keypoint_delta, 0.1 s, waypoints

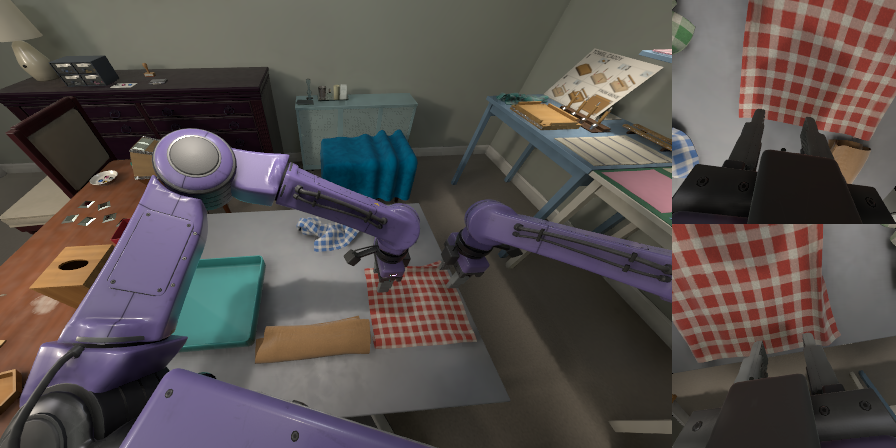R 297 529 289, 0 100 0, -6 0 100, 43. L 117 529 279, 0 100 0, 6 0 -100, 44. Base. Camera 590, 0 75 66, 100 0 0

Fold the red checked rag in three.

R504517468501499499500499499 L501516470503500499502500499 B500500500
